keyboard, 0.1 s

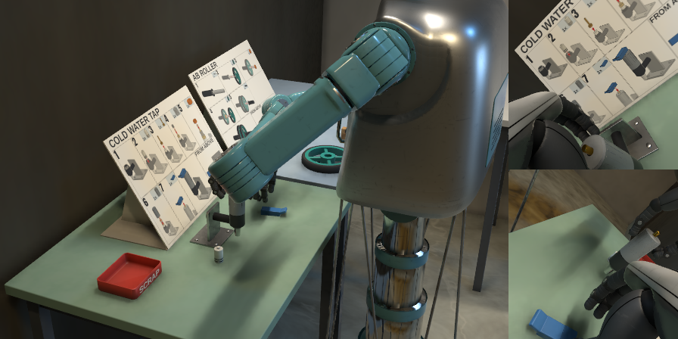R 26 823 1532, 0 100 0, -40 0 -92, 37, tips 15 21 124, 21 73 126, 4 72 125. L -50 746 1391, 0 100 -1, 97 0 -22, 51, tips 15 -14 124, 21 -80 125, 5 -79 125. Base. Camera 886, 0 44 90, 100 1 0

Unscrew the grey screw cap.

R> x1 L> d1 e11
